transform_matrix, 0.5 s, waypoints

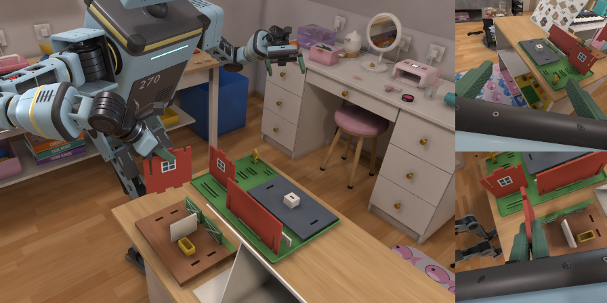R 464 -312 991, 25 59 -77, 92 -40 0, 6. L 443 320 1022, 65 -69 -31, -75 -66 -9, 110. Base. Camera 1041 -848 1551, -48 66 -57, 79 61 4
right matrix: 0.305 0.918 0.254 0.464 0.703 -0.397 0.590 -0.312 0.642 -0.002 -0.766 0.991; gripper: 0.006
left matrix: 0.146 -0.748 0.647 0.443 -0.291 -0.658 -0.695 0.320 0.946 -0.087 -0.314 1.022; gripper: 0.110
base: 0.000 0.000 0.000

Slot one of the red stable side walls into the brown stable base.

right matrix: 0.213 0.961 0.174 0.451 0.740 -0.275 0.614 -0.321 0.638 -0.002 -0.770 0.906; gripper: 0.000
left matrix: 0.146 -0.748 0.647 0.443 -0.291 -0.658 -0.695 0.320 0.945 -0.087 -0.314 1.022
